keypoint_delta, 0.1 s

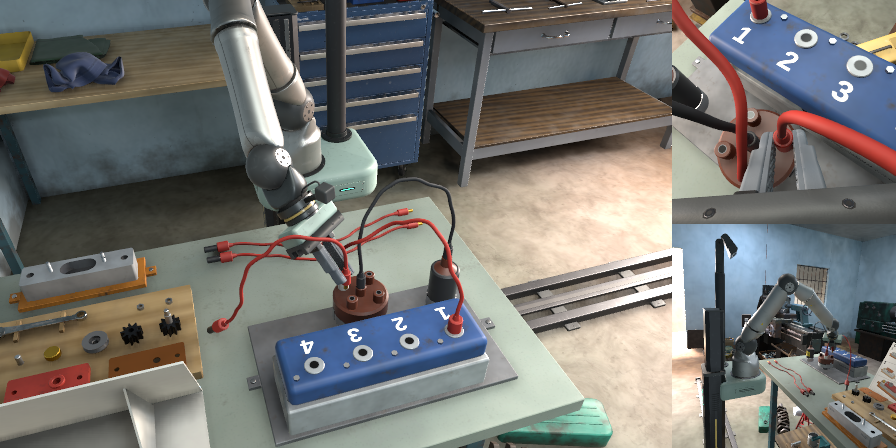R 7 651 701, 54 77 -34, -54 1 -84, 15. Base. Camera 819, 0 61 79, 100 1 0

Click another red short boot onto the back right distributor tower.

R511509495491500486508500511 B500500500
